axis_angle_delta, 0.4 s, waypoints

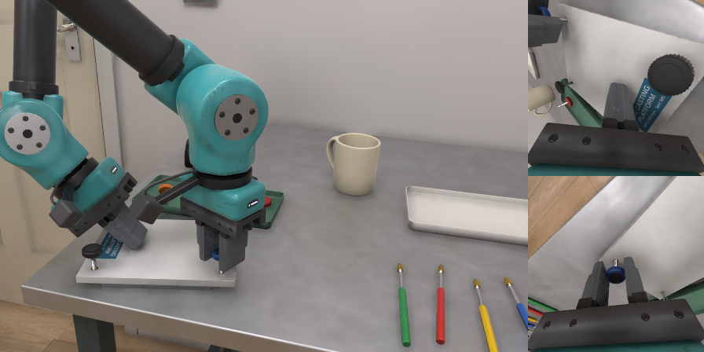R 701 -99 51, 0 0 -100, -84 54 0, 24. L 568 -55 35, 64 7 -76, -76 -9 -65, 0. Camera 806 -615 396, -10 91 -41, 99 12 3

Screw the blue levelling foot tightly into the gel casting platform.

right position: 0.0 0.0 0.0; rotation: 0.00 0.00 -1.00 49.4; gripper: 1.8
left position: 0.1 0.1 -0.8; rotation: -0.54 0.82 0.17 0.7
